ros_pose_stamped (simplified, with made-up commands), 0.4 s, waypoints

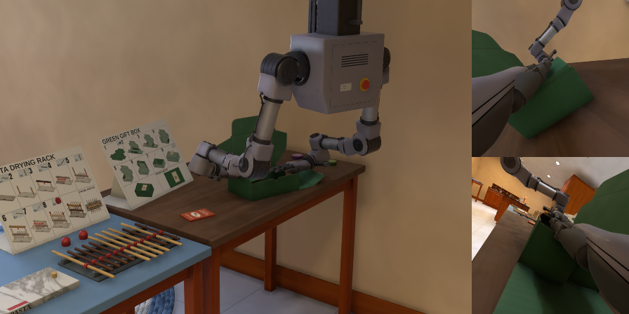R 366 -98 809, -11 57 -82, 14 82 55, 30, tips 54 104 74, 30 143 97, 5 154 102, -20 145 98, -44 121 86. L 384 146 836, 0 -45 -90, 0 90 -45, 30, tips 56 -104 74, 30 -143 97, 5 -154 102, -20 -145 97, -44 -122 86. Base. Camera -1662 1582 1707, 79 -55 -28, -57 -82 0
right_pose: {position: {x: 0.3656, y: -0.0978, z: 0.8091}, orientation: {x: -0.052, y: -0.951, z: -0.294, w: 0.075}}
right_gripper: {position: 0.0295}
right_thumb: {thumb_x: 0.0543, thumb_y: 0.1040, thumb_z: 0.0743}
right_index: {index_x: 0.0303, index_y: 0.1434, index_z: 0.0970}
right_middle: {middle_x: 0.0050, middle_y: 0.1536, middle_z: 0.1021}
right_ring: {ring_x: -0.0201, ring_y: 0.1446, ring_z: 0.0977}
right_little: {little_x: -0.0440, little_y: 0.1209, little_z: 0.0860}
left_pose: {position: {x: 0.3840, y: 0.1456, z: 0.8362}, orientation: {x: -0.001, y: 0.973, z: -0.229, w: 0.001}}
left_gripper: {position: 0.0295}
left_thumb: {thumb_x: 0.0559, thumb_y: -0.1040, thumb_z: 0.0740}
left_index: {index_x: 0.0303, index_y: -0.1434, index_z: 0.0967}
left_middle: {middle_x: 0.0050, middle_y: -0.1536, middle_z: 0.1016}
left_ring: {ring_x: -0.0201, ring_y: -0.1450, ring_z: 0.0971}
left_little: {little_x: -0.0442, little_y: -0.1217, little_z: 0.0856}
base: {forward: 0.0000, left: 0.0000, turn_left: 0.000}

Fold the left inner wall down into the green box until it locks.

right_pose: {position: {x: 0.3614, y: -0.0981, z: 0.8016}, orientation: {x: -0.054, y: -0.950, z: -0.297, w: 0.082}}
right_gripper: {position: 0.0302}
right_thumb: {thumb_x: 0.0564, thumb_y: 0.1032, thumb_z: 0.0749}
right_index: {index_x: 0.0304, index_y: 0.1434, index_z: 0.0970}
right_middle: {middle_x: 0.0050, middle_y: 0.1537, middle_z: 0.1020}
right_ring: {ring_x: -0.0202, ring_y: 0.1447, ring_z: 0.0976}
right_little: {little_x: -0.0432, little_y: 0.1198, little_z: 0.0877}
left_pose: {position: {x: 0.3837, y: 0.1077, z: 0.8148}, orientation: {x: -0.004, y: 0.971, z: -0.241, w: 0.000}}
left_gripper: {position: 0.0285}
left_index: {index_x: 0.0306, index_y: -0.1430, index_z: 0.0972}
left_middle: {middle_x: 0.0050, middle_y: -0.1530, middle_z: 0.1015}
left_ring: {ring_x: -0.0204, ring_y: -0.1450, ring_z: 0.0971}
left_little: {little_x: -0.0441, little_y: -0.1222, little_z: 0.0851}
